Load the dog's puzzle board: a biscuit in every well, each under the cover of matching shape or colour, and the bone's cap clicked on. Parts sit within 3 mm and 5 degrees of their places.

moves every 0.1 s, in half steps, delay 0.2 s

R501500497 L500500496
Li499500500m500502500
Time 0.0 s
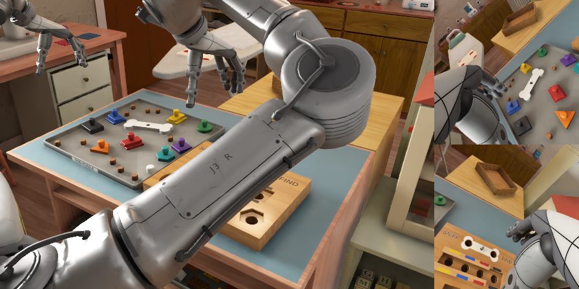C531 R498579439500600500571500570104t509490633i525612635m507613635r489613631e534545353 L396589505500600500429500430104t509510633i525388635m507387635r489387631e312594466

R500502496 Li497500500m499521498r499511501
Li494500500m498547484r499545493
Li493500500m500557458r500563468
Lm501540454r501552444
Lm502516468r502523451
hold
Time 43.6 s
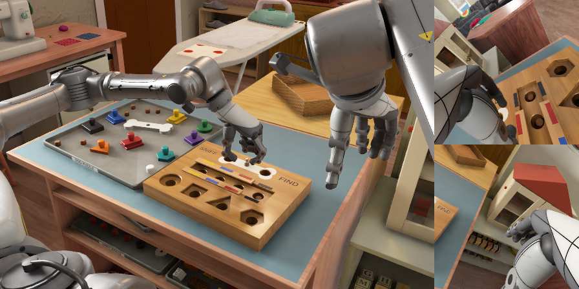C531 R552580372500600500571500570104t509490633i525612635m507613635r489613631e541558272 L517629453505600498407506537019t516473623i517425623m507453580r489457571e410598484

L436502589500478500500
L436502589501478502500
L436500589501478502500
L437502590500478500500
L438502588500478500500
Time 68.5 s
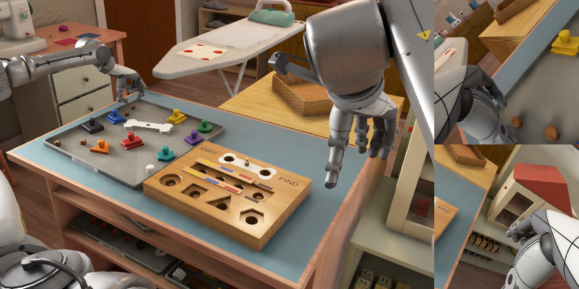C531 R552580373500600500571500570104t509490633i525612635m507613635r489613631e541558272 L426643573505600503417505445018t516473622i518425624m507453580r489456571e351594487

hold
hold
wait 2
L501498495
hold
hold
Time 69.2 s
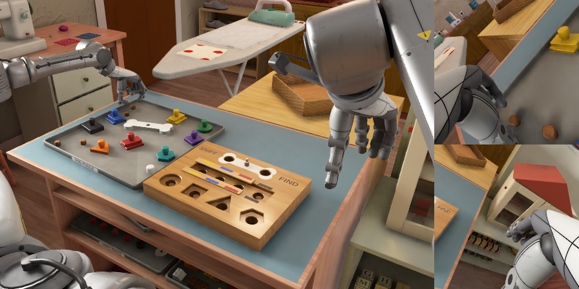C531 R552580373500600500571500570104t509490633i525612635m507613635r489613631e541558272 L426645573505600503417505445018t516473622i518425624m507453580r489456571e351594487

L501500497
hold
Lt500498500i500502500
L499508498t501495500i500505500
L500518496t501495500i500505500
L500518496t501495500i501506500
L501512497t500498499i500503499
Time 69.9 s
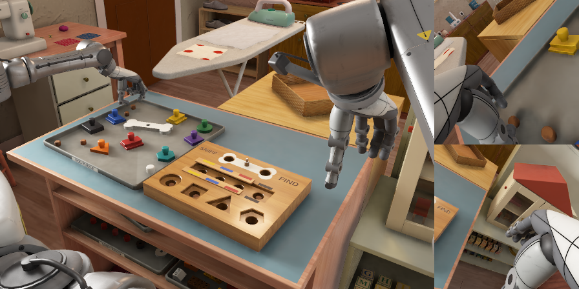C531 R552580373500600500571500570104t509490633i525612635m507613635r489613631e541558272 L427646572505600503417505445013t516470622i518428624m507453580r489456571e351595487

L499506498t500496499i500504499m500500498r500500498
Lt500499500i500501500m500499500r500500501
Lt500497500i500503499m500500499r500500499
Lt500500501i500501500m500500501r500500501
Lt500499500m500500501
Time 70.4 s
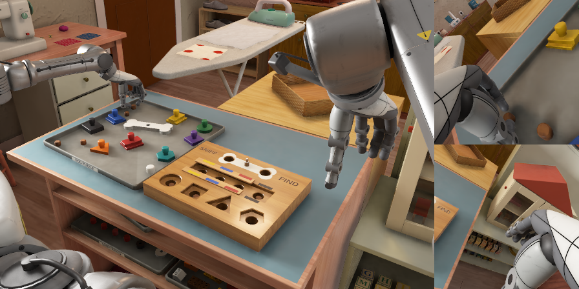C531 R552580373500600500571500570104t509490633i525612635m507613635r489613631e541558272 L427648572505600503417505445007t517466622i518433623m507453579r489456570e351596487

Lt500497500i500504501
Lt501495500
Lt501495500i501505500
Lt500498499i500502498
Lt500498499i501503498m500500497r500500497
hold
Lt501496499i501504499m500500496r500500497
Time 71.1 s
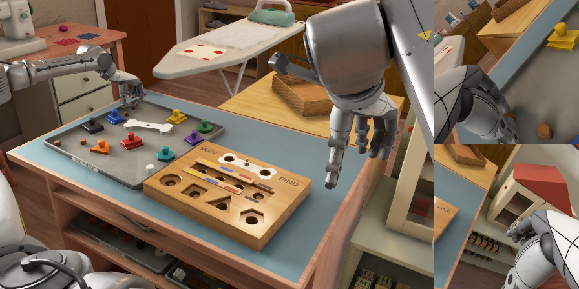C531 R552580373500600500571500570104t509490633i525612635m507613635r489613631e541558272 L427648572505600503417505445002t517463623i519436625m507453580r489456571e351596487

Lm500500497r500499497
L501496497
L501488497
L499470498
L501450495
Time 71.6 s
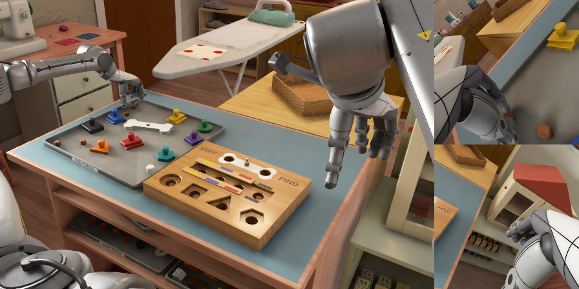C531 R552580373500600500571500570104t509490633i525612635m507613635r489613631e541558272 L427648572505600503417505445002t517463622i519436624m507453575r489455566e351596487

L513434474500504500500
L527430452
L542444429500506500500
L550466412500506500500e479472492
L555484405500506500500
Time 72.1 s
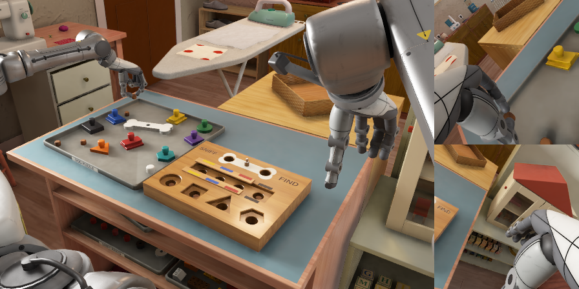C531 R552580373500600500571500570104t509490633i525612635m507613635r489613631e541558272 L430634567505600503416505446002t517463623i519436624m507453575r489455566e349590486

L556494402500506500500
L559498400499506498500
L558502401497506499500
L558502401497506499500
L559502403499506498500
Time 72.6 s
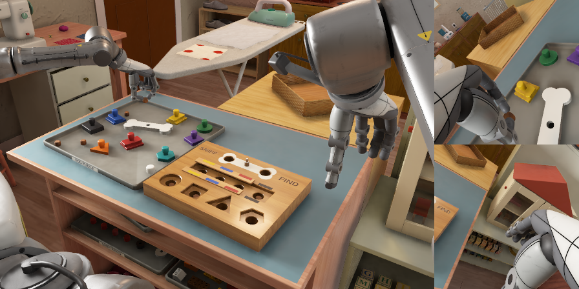C531 R552580373500600500571500570104t509490633i525612635m507613635r489613631e541559273 L445629542504600503413506451002t517463623i519436624m507453575r489455566e344586484

L559502403500506500500
L556500402500506500500
L556500402497506499500e539506512
L556502402497506499500
L559502403500506500500
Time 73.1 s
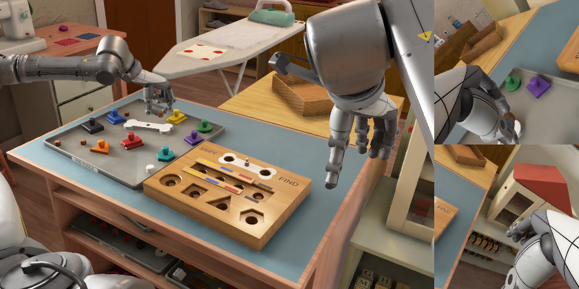C531 R552580373500600500571500570104t509490633i525612635m507613635r489613631e541559273 L461629516505600503411505455002t517463623i519436624m507453575r489455566e348588486

L557502404500506500500
L557500404
L556500402499506498500
L556502402499506498500
L556502402498506501500e588510504
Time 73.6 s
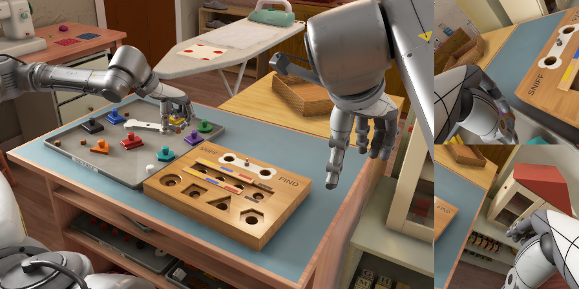C531 R552580373500600500571500570104t509490633i525612635m507613635r489613631e541558273 L476629490505600502409505459002t517463623i519436624m507453575r489455566e362593489

L557500404498506501500e591506500
L557500404500506500500e596512494
L556502402500506500500e594510491
L556502402499506498500
L557500404499506498500
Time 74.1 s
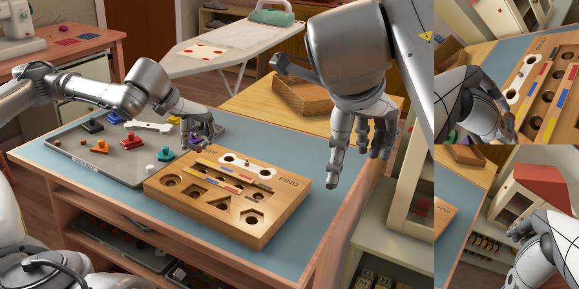C531 R552580372500600500571500570104t509490633i525612635m507613635r489613631e541558272 L494629461505600502407505465002t517463623i519436624m507453575r489455566e390597489

L555500405500506500500
L555502405502506499500
L556502402501506497500
L554504403499506498500e593496457
L552510407500506500500
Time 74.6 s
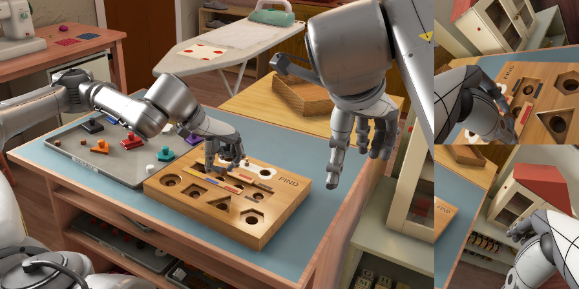C531 R552580372500600500571500570104t509490633i525612635m507613635r489613631e541558272 L508629438505600502405505469002t517463623i519436624m507453575r489455566e412599483

L546518420499506498500
L535526437499504498500
L518530464499504498500
L505528485
L499518498
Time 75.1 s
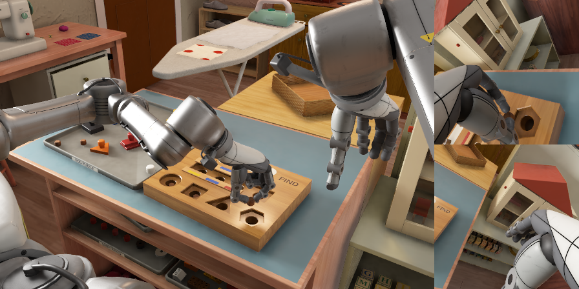C531 R552580372500600500571500570104t509490633i525612635m507613635r489613631e541559273 L522633415505600501404505474002t517463623i519436624m507453575r489455566e433601472

hold
hold
hold
hold
hold
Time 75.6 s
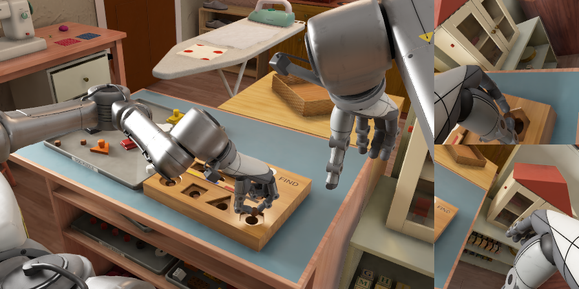C531 R552580372500600500571500570104t509490633i525612635m507613635r489613631e541559273 L523637413505600501403505475002t517463623i519436624m507453575r489455566e434604470

L495502503
hold
hold
hold
L495514499
L494526497
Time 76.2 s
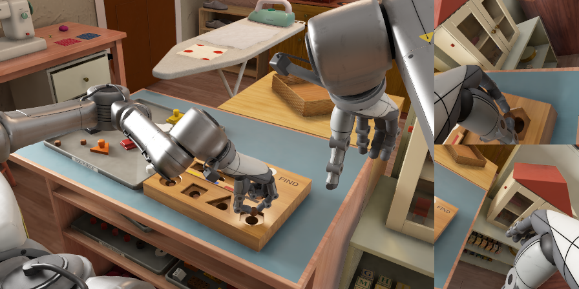C531 R552580372500600500571500570104t509490633i525612635m507613635r489613631e541559273 L523637414505600501403505475002t517463623i519436624m507453575r489455566e434604471

L496526498
L497518499
L497512499
hold
hold
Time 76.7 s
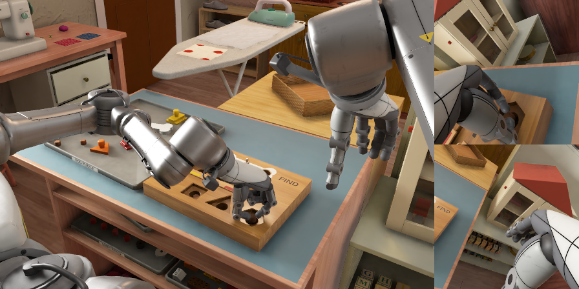C531 R552580372500600500571500570104t509490633i525612635m507613635r489613631e541559273 L522642413505600501403505475002t517463623i519436624m507453575r489455566e433607470

L498502501
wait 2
L497500499t501497499i500503499m500500499
Lt500499500i500501500
L497496499t500501500i500499500m500500501
L497490499m500500501
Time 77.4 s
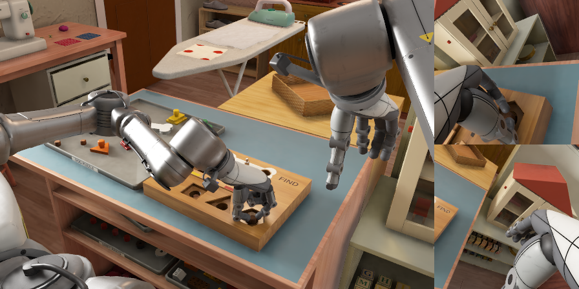C531 R552580372500600500571500570104t509490633i525612635m507613635r489613631e541559273 L522642413505600501403505475002t517463623i519436624m507453574r489455566e433608470

L497480499t500502500i500498500
L497472502t499504500i499496500m500500502r500501502
L489458513t499507500i499493500m500500504r500501504
L479450527500502500500t499509499i499491499m500500504r500501504e479460519
L460458554500504500500r500500503e450466537
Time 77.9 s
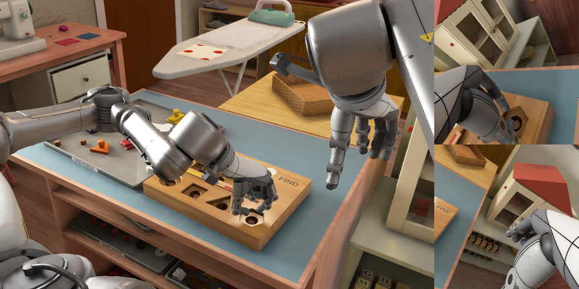C531 R552580372500600500571500570104t509490633i525612635m507613635r489613631e541559273 L522637413505600501403505475007t517466623i518433624m507453576r489456567e434605471

L443476580500506500500t499503500m500500502e418480550
L435492594r500500501e403492552
L433496595500504500500e394492549
L434500592501506502500e396488540
L436500591501506502500
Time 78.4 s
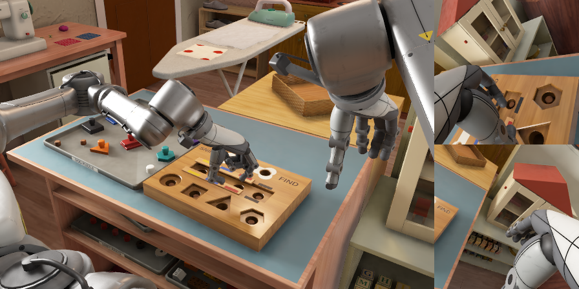C531 R552580373500600500571500570104t509490633i525612635m507613635r489613631e541558272 L509629432506600501403506479018t516473622i518425623m507453580r489456571e417599481

L436502591498506501500
L435500594500506500500
L435502594500504500500
L434502592500504500500
L434500592500506500500
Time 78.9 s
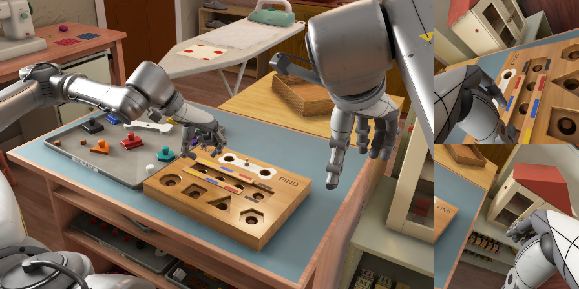C531 R552580372500600500571500570104t509490633i525612635m507613635r489613631e541558272 L492629457506600501401506484018t516473622i518425623m507453580r489457571e387597490

L434502592501506502500
L436502591501504502500
L436500591500504500500e427466487
L436500591500506500500
L436500591500506500500
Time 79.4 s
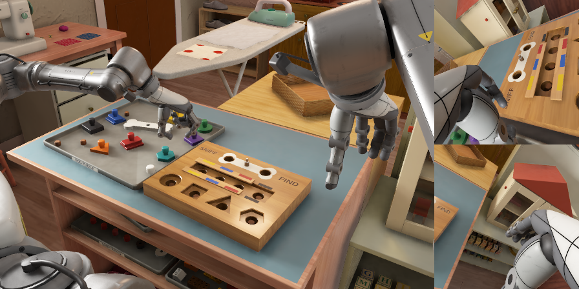C531 R552580372500600500571500570104t509490633i525612635m507613635r489613631e541558272 L475629482505600501401506489018t516473622i518425623m507453580r489457571e361592489

L436502591500504500500
L435502594500504500500
L437502593501506502500
L436502591501506502500
L436500591501504502500
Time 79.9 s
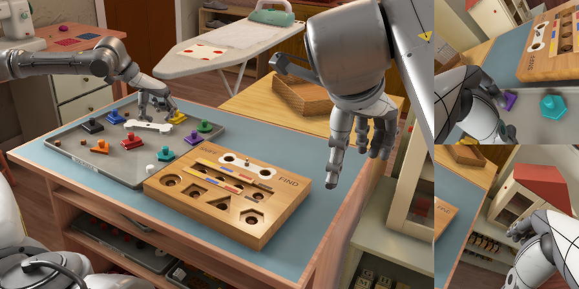C531 R552580372500600500571500570104t509490633i525612635m507613635r489613631e541558272 L458629508506600500400506494018t516473622i518425623m507453580r489457571e345585485

L436500591501504502500
L436502591500506500500e506502503
L436502591500506500500e511500503
L437502590503506501500
L437506590503506501500
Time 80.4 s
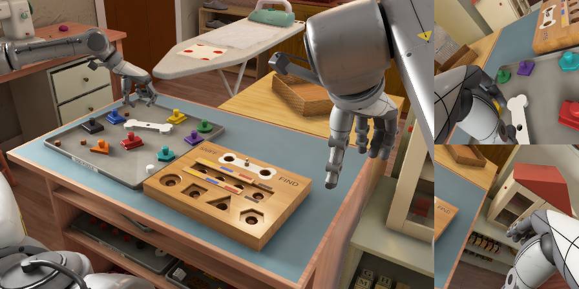C531 R552580373500600500571500570104t509490633i525612635m507613635r489613631e541558272 L440629533506600499400506499018t516473622i518425623m507453580r489457571e342585484

L438522588501504502500
L443536580501504502500
L463554552501504502500
L483562522
L496552505502502503500
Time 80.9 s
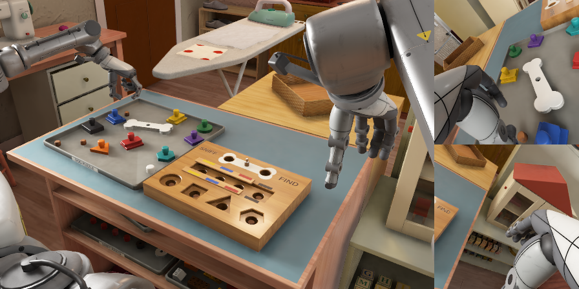C531 R552580373500600500571500570104t509490633i525612635m507613635r489613631e541558272 L424635556506600499400507504018t516473622i518425623m507453580r489457571e350590487

L499534498
L501518497
hold
hold
hold
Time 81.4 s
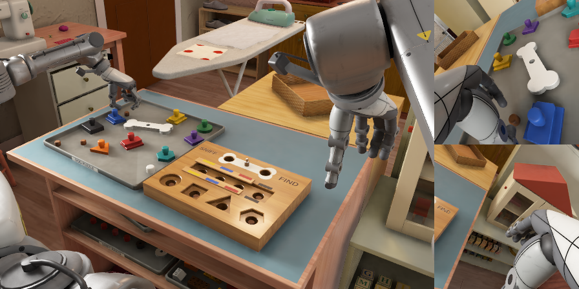C531 R552580373500600500571500570104t509490633i525612635m507613635r489613631e541558272 L423645558505600499400505505018t516473622i518425623m507453580r489457571e353595487

hold
L500500496
L501500495
L501500495
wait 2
L499508498t500498500i499501500
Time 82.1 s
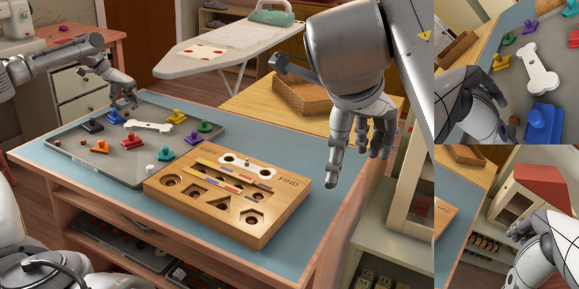C531 R552580373500600500571500570104t509490633i525612635m507613635r489613631e541558272 L424645558505600500400505505018t516473622i518425623m507453580r489457571e353595487

L498518497t501495500i500504500
L500518496t501495500i500505500
L501512497t501495500i501505500
L499506498t501496500i501505500
Lt500498500i500501500
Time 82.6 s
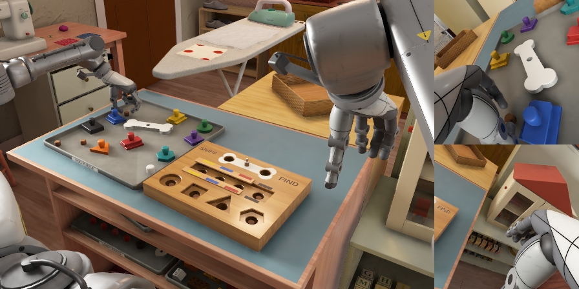C531 R552580373500600500571500570104t509490633i525612635m507613635r489613631e541558272 L424647557505600499400505505012t516469622i518429623m507453580r489457571e352596487

Lt500497499i500503499m500500497r500500498
Lt500499500i499500500m499500500r500500501
Lt500497499i500503499m500500499r500500499
Lt500498501i500502501m500500502r500500501
Lt501496501i501504501
Lt501496501i501504501
Lt500499499i500501499
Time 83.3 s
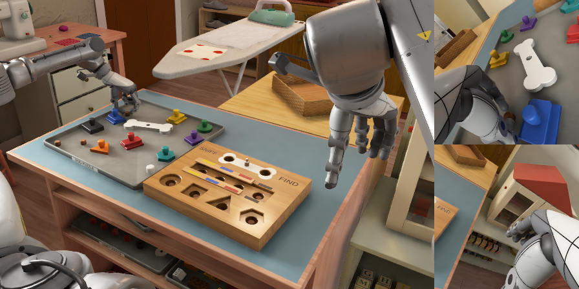C531 R552580373500600500571500570104t509490633i525612635m507613635r489613631e541558272 L424648558505600499400505505004t517464622i518434623m507453579r489456570e353597487

Lt500497498i500503498m500500498r500500498
Lm500500497r500500497
Lt500496499i500503499m500500496r500500497
L501500497m500500497r500500497
L501496497m500500497r500499498
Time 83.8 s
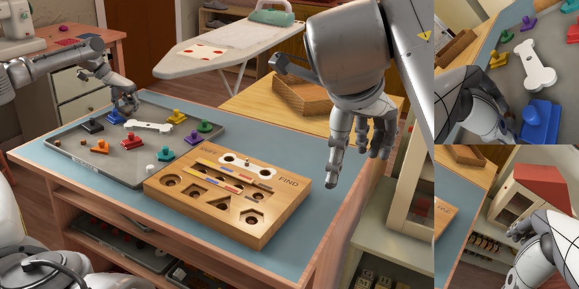C531 R552580373500600500571500570104t509490633i525612635m507613635r489613631e541558272 L424648558505600500400505505002t518462622i519435624m507453579r489456569e353597487

L499488498r500499498e502484499
L499468498e503476501
L500448493
L514434473500502500500
L528432453502504499500
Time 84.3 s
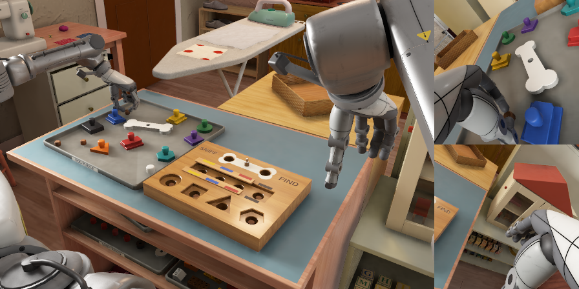C531 R552580373500600500571500570104t509490633i525612635m507613635r489613631e541558272 L424645558505600500400505505002t518462622i518435624m507453575r489455566e352594487

L541446432500504500500
L550468415500504500500
L556486406499504498500
L557494404499504498500e485486495
L557498404499504498500e495488499
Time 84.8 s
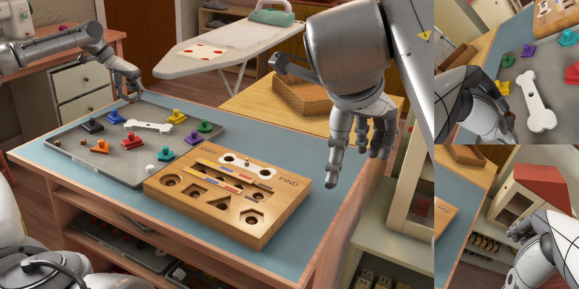C531 R552580373500600500571500570104t509490633i525612635m507613635r489613631e541558272 L432630544505600500400505508002t518462622i518435624m507453575r489455566e346587485

L558500405499504498500e503492501
L558502405499504498500
L558502405499504498500
L556502406497506499500
L556500406
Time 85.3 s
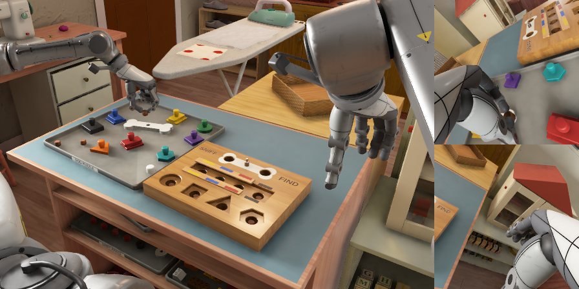C531 R552580373500600500571500570104t509490633i525612635m507613635r489613631e541559273 L448629519505600500401505511002t518462622i518435624m507453575r489455566e343585484

L558500405499504498500
L555500405500504500500
L555502405500504500500
L556502406499504498500e552508513
L556502406499504498500
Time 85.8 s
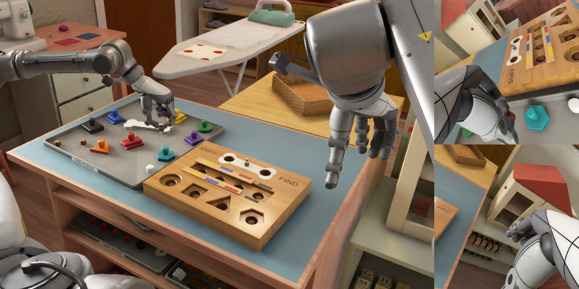C531 R552580373500600500571500570104t509490633i525612635m507613635r489613631e541559273 L464629493505600499401505515002t518462622i518435624m507453575r489455566e350587486

L556500406499506498500
L556502406
L556502406500504500500
L556500406502504499500
L556500406501504497500
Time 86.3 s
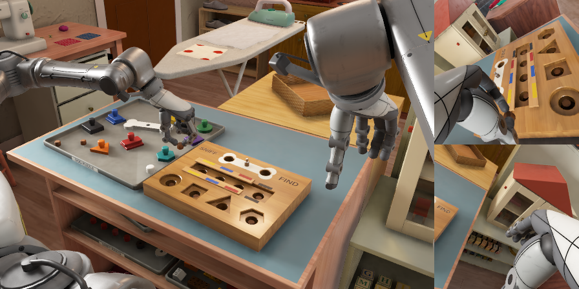C531 R552580372500600500571500570104t509490633i525612635m507613635r489613631e541558272 L479629468505600499402505519002t518462622i518435624m507453575r489455566e366591490

L555502407499504498500
L555504407499504498500
L555506407500504500500e594508486
L553512408500504500500
L545520422499504498500
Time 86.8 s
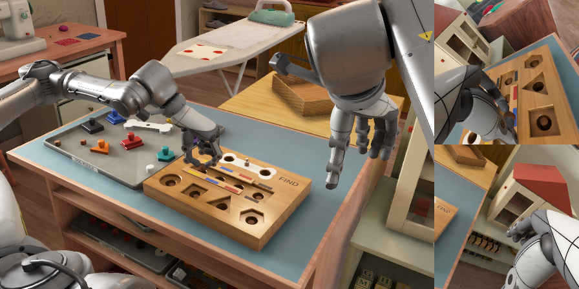C531 R552580372500600500571500570104t509490633i525612635m507613635r489613631e541558272 L495629443505600499403505523002t518462622i518435624m507453575r489455566e390596489

L534526443499504498500
L517528469499504498500
L505526488
L498516497
L497506499
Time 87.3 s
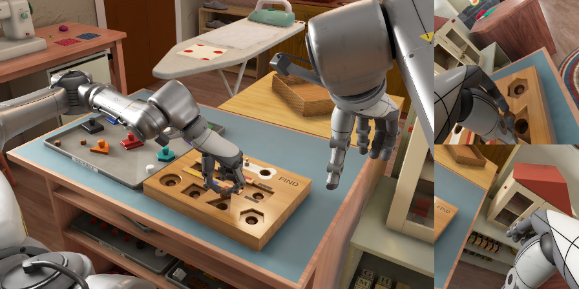C531 R552580372500600500571500570104t509490633i525612635m507613635r489613631e541558273 L506635425505600499404505526002t518462622i518435624m507453575r489455566e408601484

hold
hold
hold
L497502502
L495502503
L495502503
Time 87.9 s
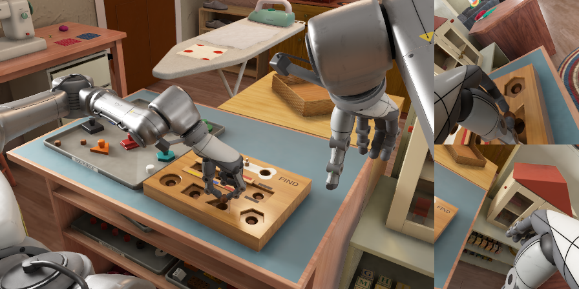C531 R552580372500600500571500570104t509490633i525612635m507613635r489613631e541558272 L506637425505600498404505527002t518462622i518435624m507453575r489455566e408603484

hold
hold
L495514499
L493526500
L493526500
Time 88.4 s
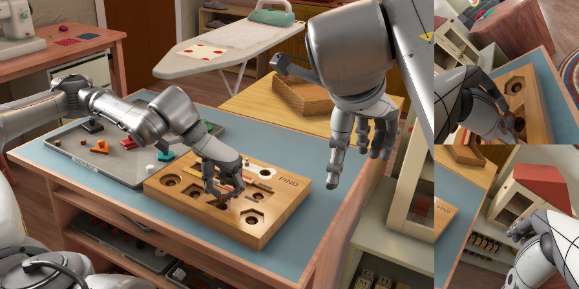C531 R552580372500600500571500570104t509490633i525612635m507613635r489613631e541558272 L506638425505600498404505526002t518462622i518435624m507453575r489455566e407603484

L496518500
L497512499
L497508499
hold
hold
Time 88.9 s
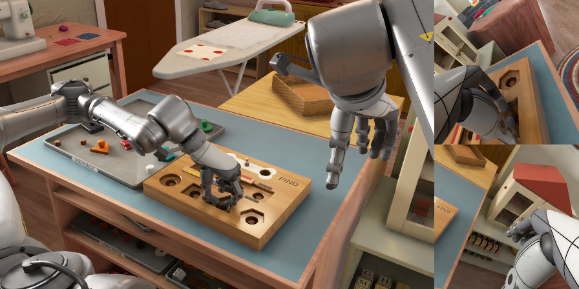C531 R552580372500600500571500570104t509490633i525612635m507613635r489613631e541558272 L505642425505600498404505527002t518462622i518435624m507453575r489455566e407607484

Lt500498499m500500499
L498498501t500499500i500501500m500500499
L498496501t500501500i500499500m500500501
L497492499m500500501
L497482499t499505500i499496500m500500502r500501502
L496472500t499508500i499494500m500500502r500501504
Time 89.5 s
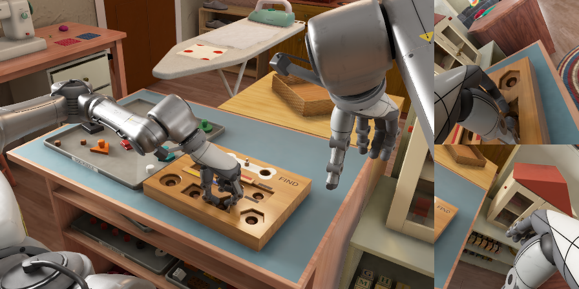C531 R552580372500600500571500570104t509490633i525612635m507613635r489613631e541558272 L505642425505600498404505527002t518462622i518435624m507453574r489455566e407606484

L488458507t498510500i499491500m500500502r500501504
L473450518500498500500i499494500m500500504r500500503
L448458538500494500500r500500502
L424476556500492500500
L414490567500492500500
